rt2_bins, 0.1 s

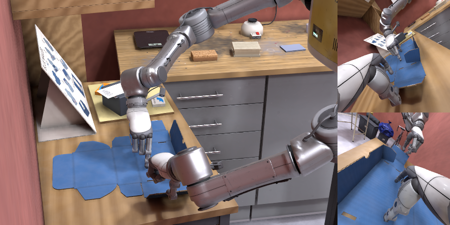R 687 -29 16, 1 1 -100, 13 99 1, 66, tips 9 -6 134, 16 106 135, 7 47 80, -11 44 71. L 689 201 58, 8 -27 -96, -24 93 -28, 26, tips 15 -21 121, 17 -79 123, 7 -47 80, -11 -43 71. Base. Camera 986 1332 911, -23 -85 -47, -96 27 -1

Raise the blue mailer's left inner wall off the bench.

0 128 128 128 128 128 128 130 128 128 128 128 128 128 128 128 128 128 128 128 128 130 130 128 128 128 240 128 127 128 128 128 128 128 128 128 128 128 128 128 128 128
